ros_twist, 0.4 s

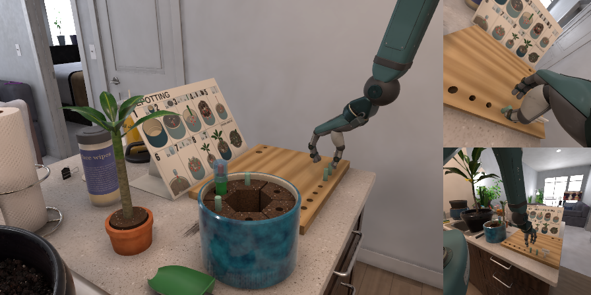R 487 118 1000, 0 1 -100, 97 23 0, 36, tips 15 22 124, 24 72 126, 6 73 126. Base. Camera -84 759 1358, 82 -45 -36, -49 -87 -3

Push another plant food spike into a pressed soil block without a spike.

twist: {linear: {x: -0.003, y: -0.014, z: -0.008}, angular: {x: -0.01, y: 0.00, z: -0.03}}
gripper: {position: 0.036}
thumb: {thumb_x: 0.000, thumb_y: 0.000, thumb_z: 0.000}
index: {index_x: 0.000, index_y: 0.000, index_z: 0.000}
middle: {middle_x: 0.000, middle_y: 0.000, middle_z: 0.000}
cmd_vel: {linear: {x: 0.000, y: 0.000}, angular: {z: 0.000}}
